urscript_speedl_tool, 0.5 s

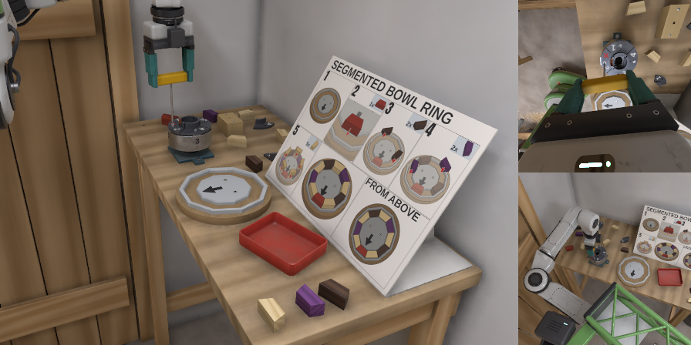R -184 333 1036, 0 100 0, 82 0 57, 75. Base. Camera 527, 2 48 88, 100 -4 0

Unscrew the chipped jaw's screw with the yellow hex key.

speedl(in_tool([0.001, -0.003, 0.000, 0.00, 0.00, 2.07]), a=5)
rq_move(79)
set_base([0.000, 0.000, 0.000])
